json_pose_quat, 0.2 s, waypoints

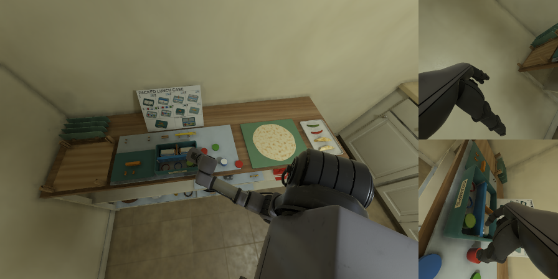R 422 -349 131, 4 -47 -88, 99 11 -1, 37, tips 15 11 124, 24 82 125, 5 43 74, -11 40 66, -27 38 59. L 386 238 296, 52 30 -80, -83 -7 -56, 96, tips 15 12 123, 26 -105 124, 5 -106 125, -16 -106 122, -40 -102 103. Base. Camera 191 -60 953, 23 -45 -86, -89 -46 0
{"right": {"position": [0.422, -0.349, 0.131], "rotation": [0.178, 0.646, 0.724, -0.165], "gripper": 0.037, "thumb": [0.015, 0.011, 0.124], "index": [0.024, 0.082, 0.125], "middle": [0.005, 0.043, 0.074], "ring": [-0.011, 0.040, 0.066], "little": [-0.027, 0.038, 0.059]}, "left": {"position": [0.386, 0.238, 0.296], "rotation": [0.295, -0.722, 0.616, -0.106], "gripper": 0.096, "thumb": [0.015, 0.012, 0.123], "index": [0.026, -0.105, 0.124], "middle": [0.005, -0.106, 0.125], "ring": [-0.016, -0.106, 0.122], "little": [-0.040, -0.102, 0.103]}, "base": [0.000, 0.000, 0.000]}

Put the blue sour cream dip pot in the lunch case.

{"right": {"position": [0.376, -0.377, 0.131], "rotation": [0.183, 0.664, 0.707, -0.159], "thumb": [0.015, 0.010, 0.124], "index": [0.023, 0.083, 0.125], "middle": [0.005, 0.043, 0.073], "ring": [-0.011, 0.040, 0.065], "little": [-0.027, 0.037, 0.059]}, "left": {"rotation": [0.294, -0.723, 0.616, -0.104]}, "base": [0.001, 0.000, 0.000]}
